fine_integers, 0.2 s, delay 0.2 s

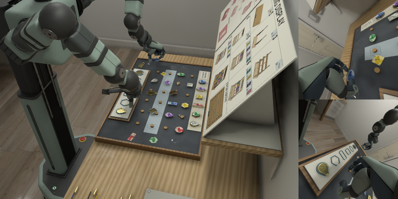R 412 -114 82, 1 1 -100, -15 99 0, 21, tips 14 16 91, 14 63 92, 5 36 62, -9 34 55. L 419 241 51, -1 0 -100, -71 -71 1, 14, tips 14 -21 90, 14 -58 91, 5 -37 56, -8 -35 50. Base. Camera 705 -895 805, -21 73 -65, 97 26 -3
41172,-11408,8219,-2316,31269,74,2063,1360,1637,9073,1372,6276,9190,514,3644,6214,-859,3388,5493,41928,24058,5058,28972,-12020,-114,1383,1369,-2106,9029,1413,-5830,9102,521,-3668,5624,-824,-3492,5009,0,0,0

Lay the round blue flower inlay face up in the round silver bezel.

41219,-11514,8172,-2316,31272,88,2001,1357,1645,9072,1293,6240,9181,517,3648,6192,-861,3387,5503,40376,21277,5394,31196,-3719,-108,1047,1391,-2341,8897,1414,-5659,9026,520,-3667,5579,-820,-3442,4944,-6,1,-1
